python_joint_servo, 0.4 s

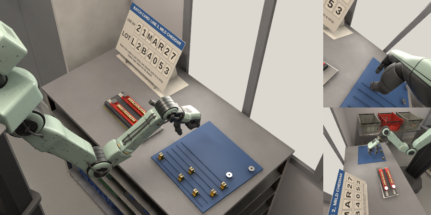R joints 43 23 107 11 -94 -13, 552 -359 898, 0 0 -100, 91 -42 0, 20, tips 19 29 149, 20 83 150, 8 53 90, -13 49 80. Torso joints 587. Camera -517 -743 2249, 62 28 -73, 42 -91 0
arm.servo_j([0.744, 0.395, 1.864, 0.184, -1.637, -0.234])
arm.gripper.move(0.020)
arm.move_thumb(0.019, 0.029, 0.149)
arm.move_index(0.020, 0.083, 0.150)
arm.move_middle(0.008, 0.053, 0.090)
arm.move_ring(-0.013, 0.049, 0.080)
torso.move(0.587)

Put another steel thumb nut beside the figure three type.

arm.servo_j([0.916, 0.494, 1.692, 0.278, -1.594, -0.384])
arm.move_index(0.019, 0.083, 0.150)
arm.move_ring(-0.013, 0.049, 0.079)
